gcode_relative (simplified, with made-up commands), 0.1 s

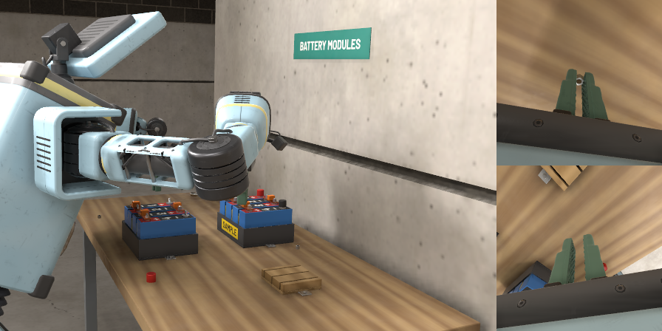R 370 -385 197, 0 0 -100, -73 -68 0, 13. L 598 325 68, -1 0 -100, -7 -100 0, 9. Base. Camera -467 -1329 495, 66 73 -17, 74 -67 3

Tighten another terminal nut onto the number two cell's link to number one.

T2 G91 G1 X-10.6 Y-12.1 Z2.0 A0.0 B0.0 C8.3 S0.5
M100 (base) -0.1 -0.3 0.0
